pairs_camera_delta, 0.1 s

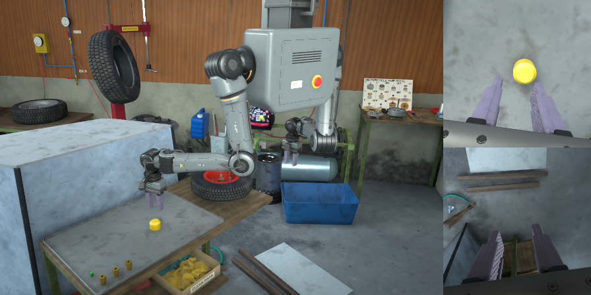R 367 78 1844, 0 93 36, 68 26 -69, 40. L -269 239 1416, 1 94 35, -88 -16 44, 40. Base. Camera 837, -1 -94 -35

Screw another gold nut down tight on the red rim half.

R: position x=+0 y=+0 z=+0 | L: position x=-18 y=+25 z=-44 rotation rx=-0.1 ry=-18.7 rz=-7.0 | base forward=+0 left=+0 turn_left=+0.0
